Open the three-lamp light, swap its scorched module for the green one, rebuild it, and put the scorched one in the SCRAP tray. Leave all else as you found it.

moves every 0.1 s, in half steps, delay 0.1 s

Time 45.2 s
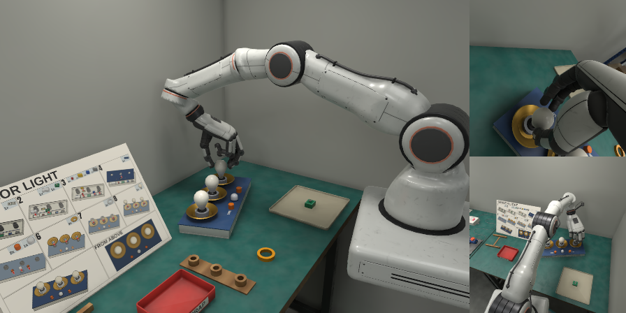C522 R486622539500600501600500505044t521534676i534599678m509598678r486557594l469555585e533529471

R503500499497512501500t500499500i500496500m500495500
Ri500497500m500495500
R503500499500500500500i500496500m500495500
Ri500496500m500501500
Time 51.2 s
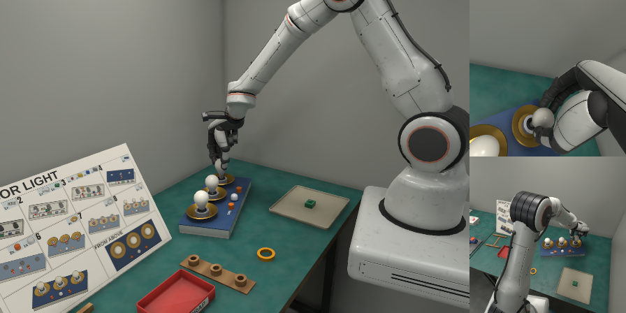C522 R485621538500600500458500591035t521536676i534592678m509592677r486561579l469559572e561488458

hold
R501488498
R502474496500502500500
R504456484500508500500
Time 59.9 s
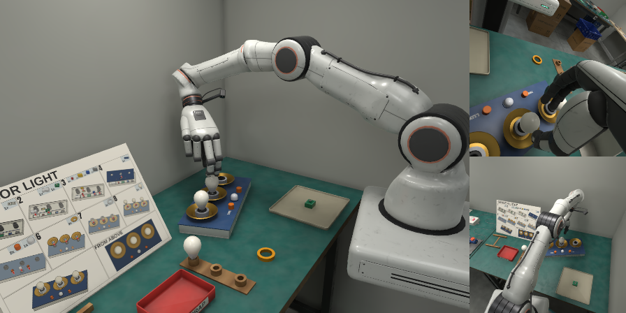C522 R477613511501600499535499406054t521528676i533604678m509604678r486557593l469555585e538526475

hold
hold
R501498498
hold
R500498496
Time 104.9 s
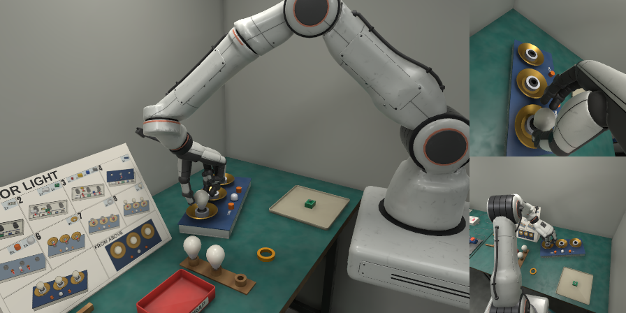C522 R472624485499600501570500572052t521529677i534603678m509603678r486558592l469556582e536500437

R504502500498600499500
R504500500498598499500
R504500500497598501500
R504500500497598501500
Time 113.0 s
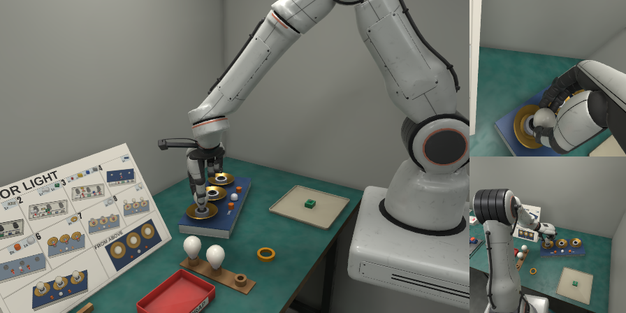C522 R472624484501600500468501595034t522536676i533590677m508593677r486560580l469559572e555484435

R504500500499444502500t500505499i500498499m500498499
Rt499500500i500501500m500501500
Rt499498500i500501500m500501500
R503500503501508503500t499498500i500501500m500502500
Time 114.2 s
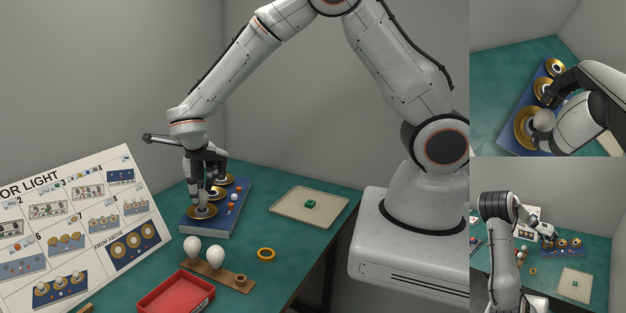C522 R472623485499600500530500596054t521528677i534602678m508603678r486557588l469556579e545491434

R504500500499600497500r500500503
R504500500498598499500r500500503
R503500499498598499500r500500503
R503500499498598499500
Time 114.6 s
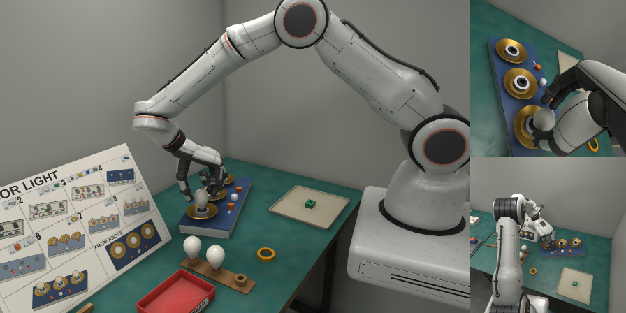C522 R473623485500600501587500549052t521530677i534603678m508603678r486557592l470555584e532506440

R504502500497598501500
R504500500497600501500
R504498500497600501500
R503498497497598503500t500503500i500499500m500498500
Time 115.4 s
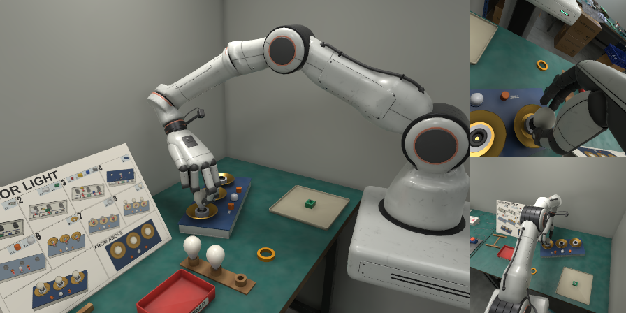C522 R474624485502600501557500418045t522534677i534600678m508600678r486557594l470555584e532519461

R501496498498504504500t500499500i500497500m501496500
Ri500497500m501496500
Ri500497501m500501500
Ri500497501m500501500
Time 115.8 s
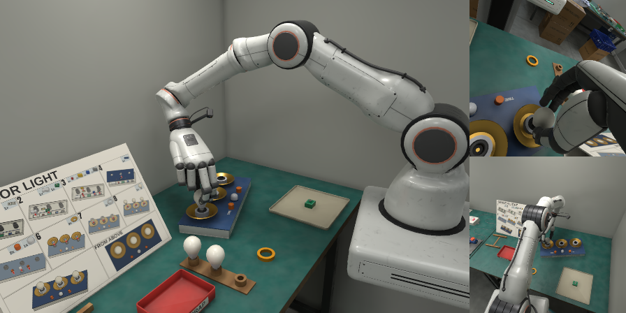C522 R474624485500600500549500413041t522534677i534596678m509596678r486557594l470555584e534517462

R502498501500492500500i500496500
R502500501500458500500i500494500
R500500500500420500500t500505499i500497499m500498499
R498500499502404501500t501512497i499495498m500494498r500501496l500501497
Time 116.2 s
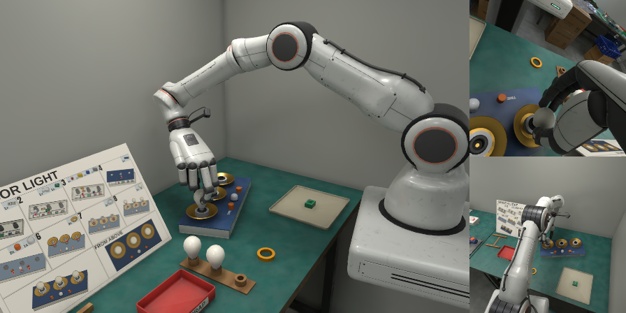C522 R474624485500600500560500420040t522534677i534592678m509597678r486557594l470555584e532518461

R497500501503402499500t501518496i499492497m499492497r500500496l501500496
R500498500503402499500t501517496i498490497m499492498r500500496l501501496
R500498500503400499500r500500496l501501496
R500498500503402499500r500500496
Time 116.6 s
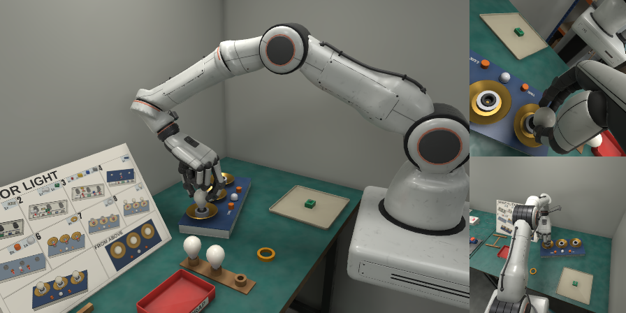C522 R473624485499600499598501482035t522538676i534592678m509595677r486557590l470556581e528517451

R498498499503402499500t501517496r500501496l500501497
R500498500503402499500r500501496l500501497
R500498500503402499500
R500498500504402500500t501517496r499501496l500501497
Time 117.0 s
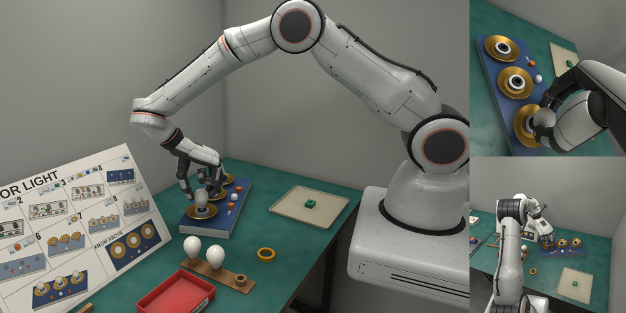C522 R472623485500600499584501554035t522537676i533592678m508594677r486558585l470558576e533505440

R500498500504402502500
R501498498502404501500
R502498501502404501500r500502498l500501498
R502498501501404503500
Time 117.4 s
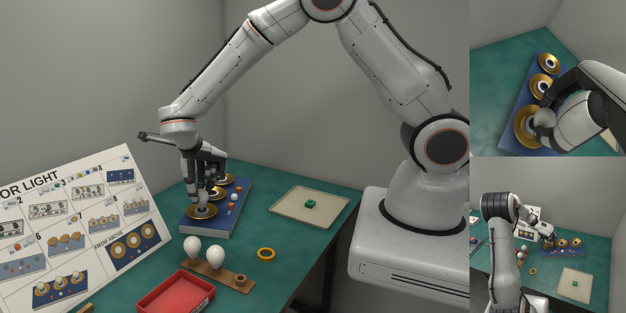C522 R472623485501600500524500597034t521537676i533591678m508594677r486559581l469559573e545491434

R502498501501404503500
R502498501501402503500
R502500501501410503500t501514497i500495499m500496498
R504500502499446502500t500505499i500498499m500499499
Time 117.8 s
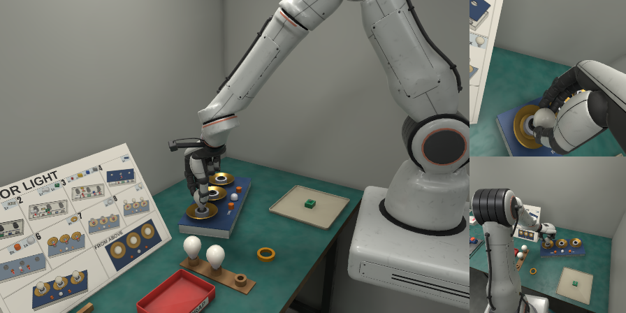C522 R472623484501600500445500583034t521536676i533590677m508593677r486560579l469560572e560481437

Rt499500500i500501500m500501500
R501500503499498502500t499499500i499501500m500501500
R501500503501506503500t499498500i499502500m500502500
R502498505501542503500t499498500i500502500m500503500
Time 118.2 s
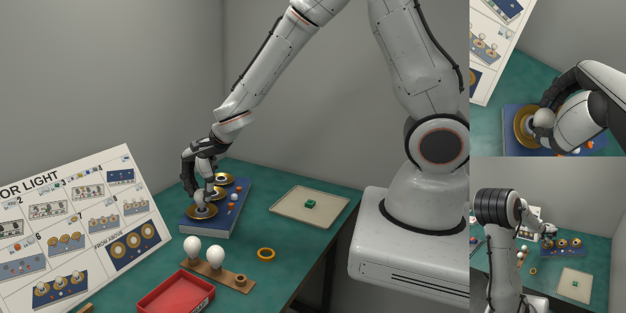C522 R472623484501600500431501573038t522534676i533592677m508594677r486560579l469560572e562481437

R502498505500580500500t500495500i500507500m500506500r500499502l500499502
R499498502500596500500t500495500i501509501m500506501r500496504
R501500498501600498500m500505501r500498509l501497507
R503500499499600497500t500499500r500499506l502496506
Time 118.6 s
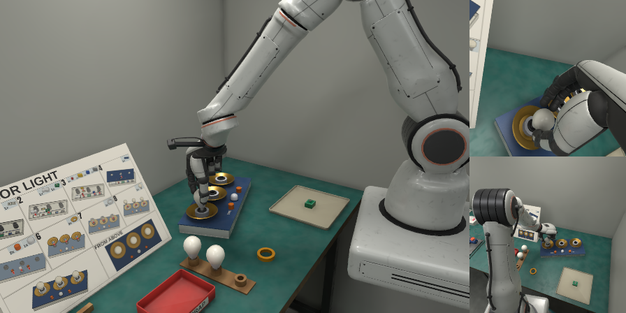C522 R472623485499600500474500597049t521529676i533599678m508600677r486558582l468559574e555484435

R503500499499600497500t500502500i500501500m501501500r500500504l501498507
R503500499499598497500r500500503l501499505
R503500499499600497500r500500503l500501504
R504500500498598499500r500500503l500500503
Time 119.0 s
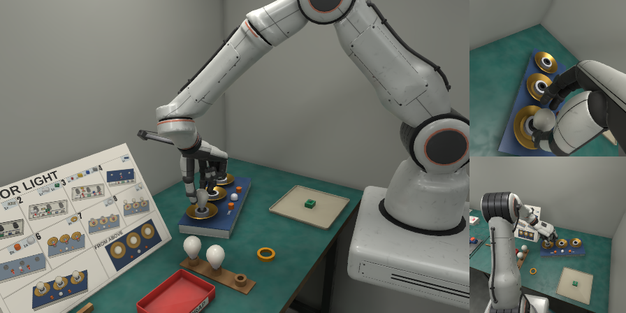C522 R472623485499600500548500588052t521529676i534602678m509603678r486557589l470555582e541495435

R504500500498598499500r500500503
R504500500498598499500r500500503
R503502499498598499500
R503500499498598499500
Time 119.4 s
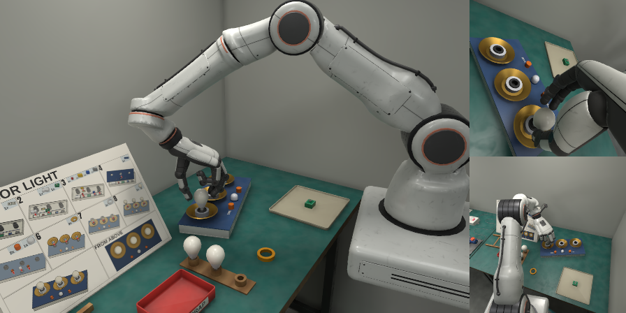C522 R473623485500600501595500532051t521530676i534603678m509603678r486557593l469555585e530509443

R504500500497600501500
R504500500497600501500
R504498500497600501500t500502500i500496500m500497500
R503496499497596503500t500505500i500494500m500495500
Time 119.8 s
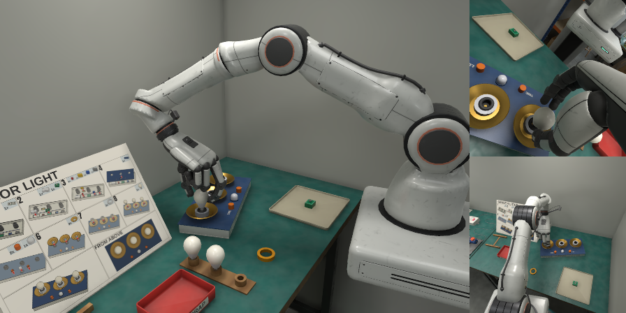C522 R473623485501600501591500458051t521530676i534603678m509603678r486557594l469555585e528520454

R503496499497592503500i500494500
R503496499497558503500t500504500i500494500m500495500
R502496501498522504500t500503500i500494500m500495500
Rt500499500i500494500m500495500
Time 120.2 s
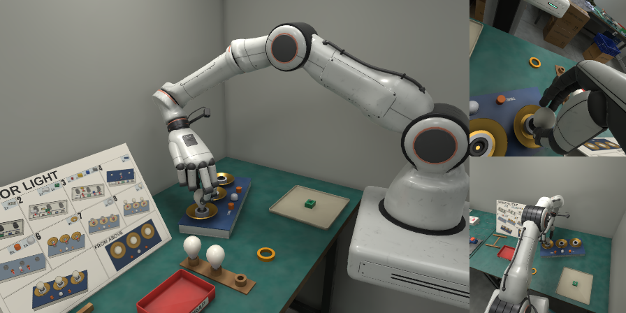C522 R474624485501600500551500414041t521535676i534595678m509597678r486557594l469555585e533518462

Ri500497500m499500500
R502498501t500507499i499497499m500497499r500500499l501500499
Rt501514497i499493497m500494497r500500496l501501496
R502498501500492500500t501517496i499491497m500492497
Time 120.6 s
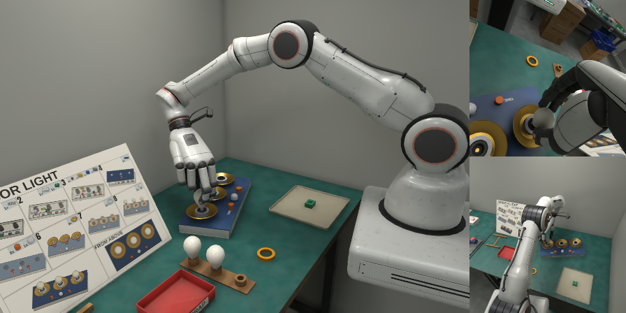C522 R474623485500600500549500413038t521535676i534592679m509596678r486557594l470555585e534517462

R502498501500458500500t501511498i499493498m499494498r500500496l501501496
R499498502500422500500r500500496l501501496
R499498502500404500500t501512498m500493498r500500496
R500500500502400501500t501514497i499492498r499501496l500501497
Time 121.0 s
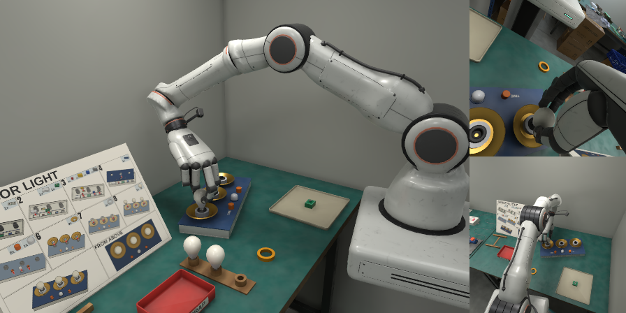C522 R474623485499600499573500432035t522537676i534591678m508595678r486557588l470557579e530519459

R498500499503402499500t501515496m500491497r499501496l500500497
R497500501503402497500t501516496i499491498r500501496l500501497
R497500501503400499500r500501496l500501497
R500500500503402499500l500501497
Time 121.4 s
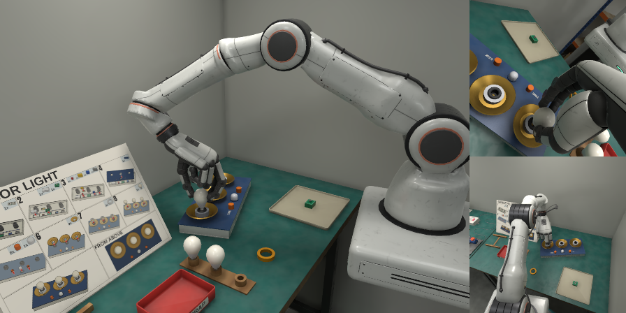C522 R473623485500600499600500501034t522538676i534591678m509595678r486558583l470558575e528515448

R500500500502402501500r499502498l500501498
R500500500502402501500
R500500500502402501500
R500500500502402501500t501517496r500502499
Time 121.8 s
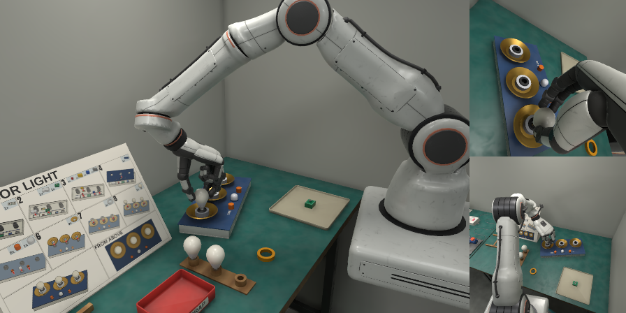C522 R472623485500600499573501569034t521537676i534590678m508594678r486560580l469559572e536501438

R500500500502404501500
R500498500502404501500
R500498500501404503500
R502500501501404503500
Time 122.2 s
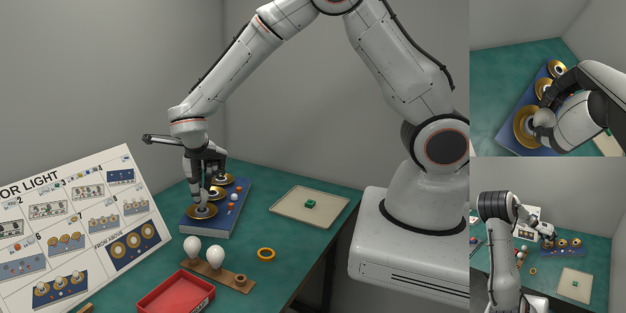C522 R472623485501600499506500600034t521536676i534590678m508594677r486561579l469559572e549488434

R502500501501404503500
R502500501501412503500t501514497i499495498m500495498
R504500502499446502500t500505499i500498499m500498499
R504500502t499499500i500501500m500501500
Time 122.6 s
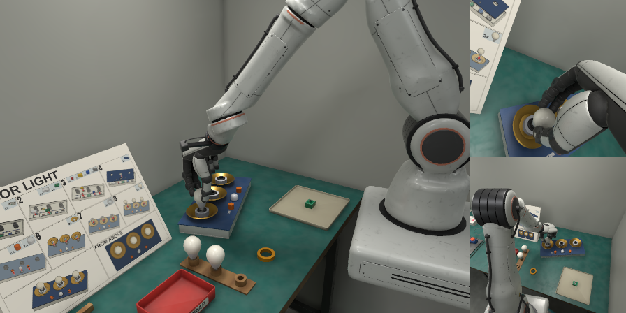C522 R472623484501600501438500578034t522536676i534590678m508593677r486561579l469559572e561481437

Rt499498500m500501500
R501500503499508502500t499497500i500501500m500501500
R500498506501544503500i500502500m500502500
R500498506501580503500t500495500i500507500m500505500r500499502l500499502
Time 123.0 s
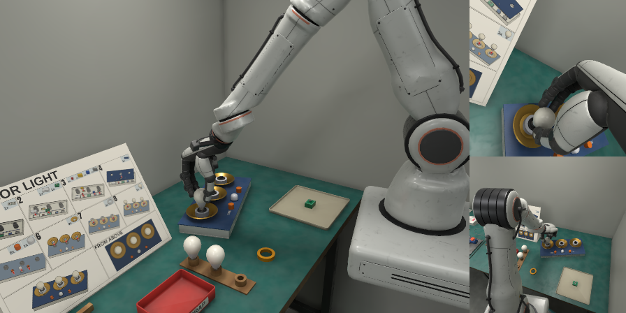C522 R472623484501600500432501574039t521534676i534592678m508596678r486561579l469559572e562481437

R499498502500596500500t500494500i499511500m500507500
R500500500500602500500t500495500i500508500r500497508l501497507
R503500499499600497500t500498500i500504500r500498505l501499504
R503500499499598497500t500502500r500496506l501498507
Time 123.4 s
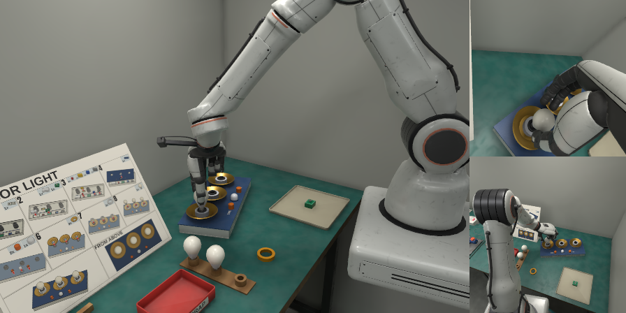C522 R472623485499600500493500600053t521528676i534602678m508602678r486559583l469558575e552486434

R502498501499600497500r500497505l501499506
R502500501499600497500
R503500499499600497500r500500503
R504500500498598499500r500501502l500500501
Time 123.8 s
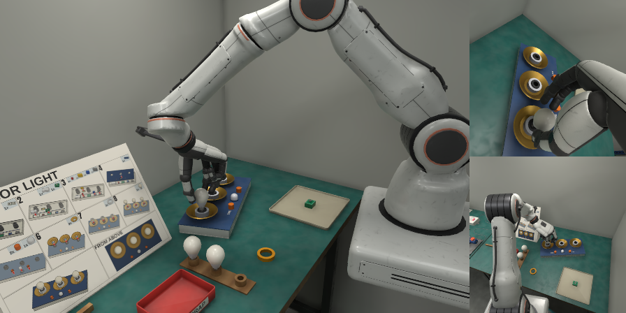C522 R472623485500600500563500578052t521529676i534603678m508603678r486555591l470556583e538498436

R503500499498598499500
R504500502498600499500r500501502
R503500499497600501500
R503498499497600501500
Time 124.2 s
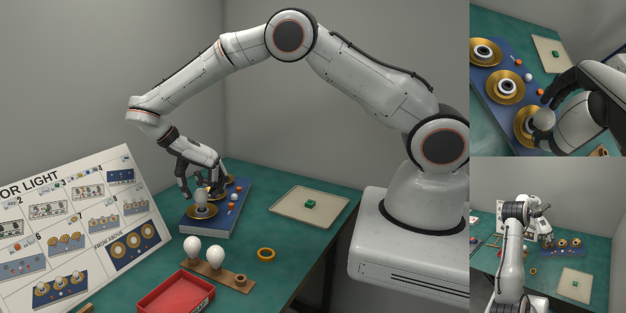C522 R473623485500600501599499515052t521529676i534603678m508603678r486556593l469556584e529513445

R503498499497600501500
R503498499497600501500t500502500i500498500m501498500
R505496498497598501500t500504500i500495500m501496500
R503496497497592501500t500504500m500496500
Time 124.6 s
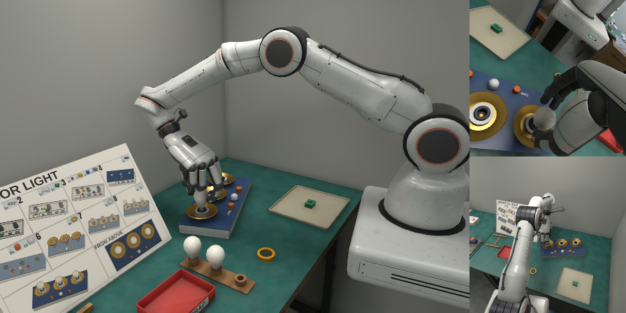C522 R473623485501600501582500443052t521530676i534603678m509603678r486557594l469556584e529520457

R503496499497558503500t500504500i500495500m500496500
R502496501498522504500t500503500i500495500m500496500
Rt500499500i500495500m500496500
R501496498t500498500i500495500m500496500
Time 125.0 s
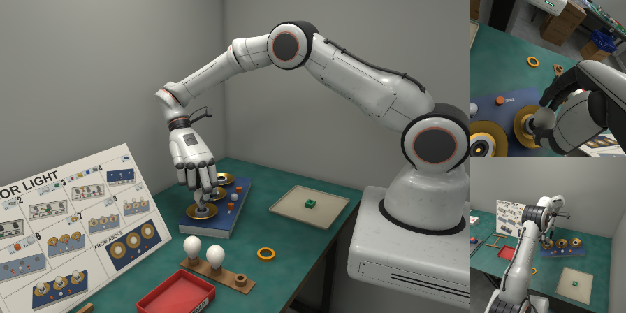C522 R474623485501600501549500413041t521534676i534596678m509597678r486557594l469556584e533517462

Ri500495500m500501500
Rt500504500i499499500m500499500
Rt501511498i499496498m500496498r500501497l501500498
Rt501518496i498493497m499492497r500500496l501501496
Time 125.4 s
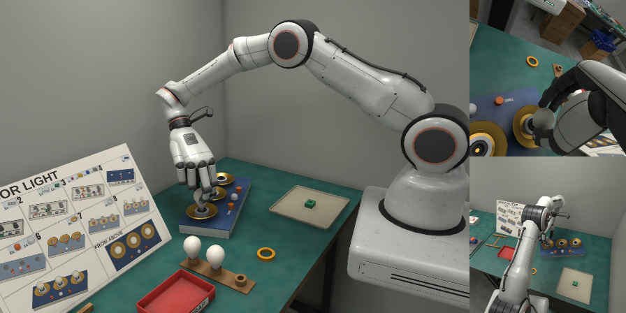C522 R474623485500600500549500413039t521534676i534593678m509596678r486557594l470556584e534517462

R500498500500494500500t501512497i499494498m500494498r500500496
R500498500500458500500t501511498i499493499r500500496l501501496
R500498500499420502500r500500496l501501497
R500498500500404500500t500512497i499492498m500493498r500500496l501501497
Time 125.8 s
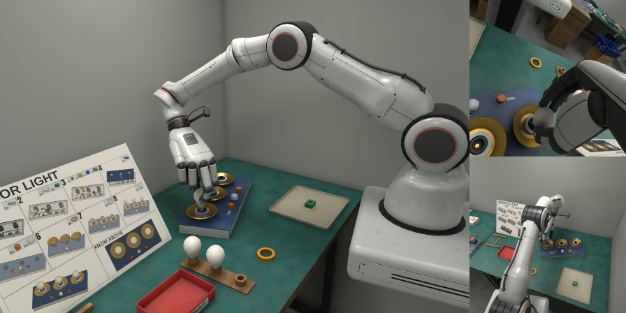C522 R474623485500600500560500420036t522537676i534592678m509595677r486557589l470557580e532518461

R500500500503402499500t500514497m500492498r499501496l500501497
R497500501503402499500t500517496i499491497r499501496l500500497
R497500501503402499500r500501496l500501497
R500500500503402499500t500516496r500501497l500501497
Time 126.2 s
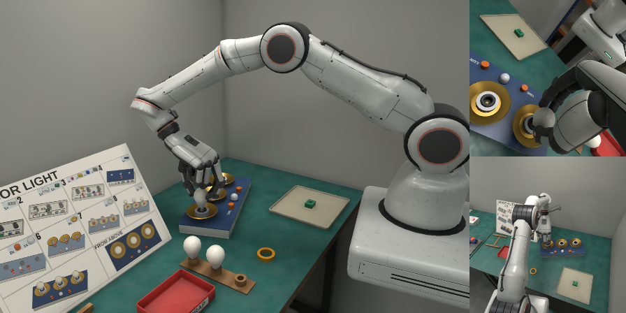C522 R473623485499600499598501482035t522537676i534592678m509594677r486557584l470558576e528517451

R500500500503400499500i498492498m499492497r500502498
R500500500503402499500
R500500500502402501500r499502499
R500500500502402501500
